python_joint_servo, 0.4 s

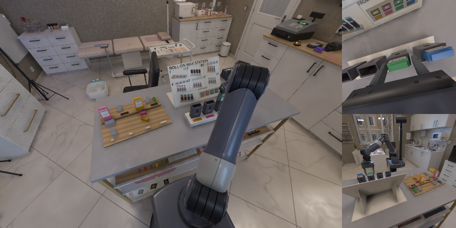R joints 44 51 53 7 68 -46, 523 -404 1025, 18 0 -98, 1 -100 1, 67. Torso joints 551. Base. Head -18 48. Camera 16 127 1575, 64 -21 -74, -32 -95 0
arm.servo_j([0.761, 0.895, 0.925, 0.127, 1.192, -0.809])
arm.gripper.move(0.067)
torso.move(0.551)
base.move(0.000, 0.000, 0.000)
head.move(-0.322, 0.831)

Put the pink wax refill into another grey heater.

arm.servo_j([0.743, 0.825, 0.884, 0.126, 1.298, -0.778])
